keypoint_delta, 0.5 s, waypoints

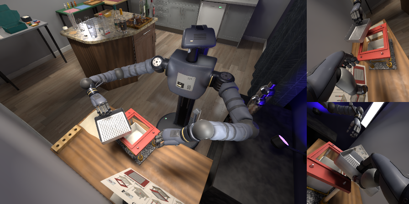R -286 674 503, 29 87 -39, 60 -48 -63, 0, tips 16 39 124, 19 56 125, 4 51 125, -12 49 121, -28 50 109. L 55 637 298, -9 100 2, 97 9 -22, 68, tips 15 -5 124, 21 -88 125, 4 -89 125, -12 -89 122, -27 -90 109. Base. Camera 950, -2 75 66, 100 2 0

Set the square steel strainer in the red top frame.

R564512489524499517530498526t500520492i500486495m500495497r500499499l501498500 L500500500505500499496499501t500500500i500500500m500500500r500500500l500499500 B500500500
